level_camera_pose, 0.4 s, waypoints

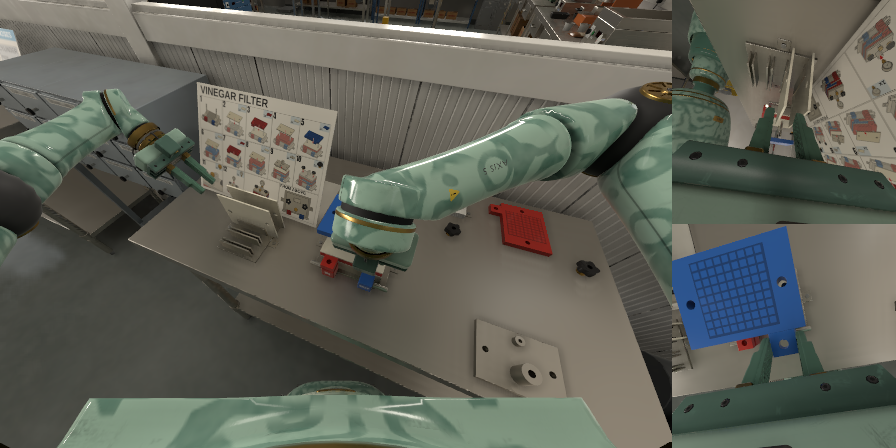R 66 359 207, 13 94 31, 93 0 -37, 31. L -317 367 409, 66 70 -26, 38 -2 92, 26. Base. Head 0 52. Camera 511, 0 79 61, 100 0 0
R516590302513594531593500463031 L421592352566570474538498592026 B500500500 E500500

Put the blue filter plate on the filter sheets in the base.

R517591302513594532593500463021
